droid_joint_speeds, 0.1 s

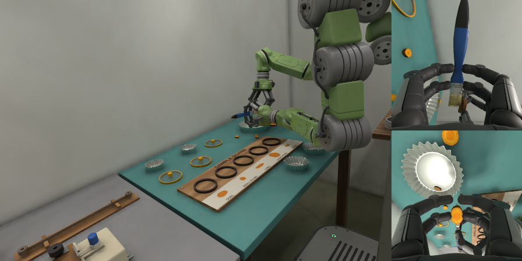R joints -11 -19 76 57 137 142 -35, 479 -68 126, 2 21 -98, -100 9 0, 7, tips 18 -13 128, 18 10 126, -18 17 130, -18 -18 130. L joints -41 -22 3 107 78 42 78, 495 31 125, 100 -9 -1, 1 -5 100, 10, tips 18 15 130, 18 -11 130, -18 -18 130, -18 19 130. Torso joints 694. Base. Camera -169 890 413, 75 -59 -30, -65 -74 -15

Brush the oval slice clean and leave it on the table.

[-0.01, -0.02, 0.01, 0.01, -0.01, 0.00, 0.00, 0.95, 0.000, 0.000, 0.000, 0.000, 0.000, 0.000, 0.000, 0.000, 0.000, 0.000, 0.000, 0.000, -0.07, 0.03, -0.01, -0.03, -0.05, 0.09, 0.00, 1.00, 0.000, 0.000, 0.000, 0.000, 0.000, 0.000, 0.000, 0.000, 0.000, 0.000, 0.000, 0.000, 0.000, 0.000, 0.000, 0.00]
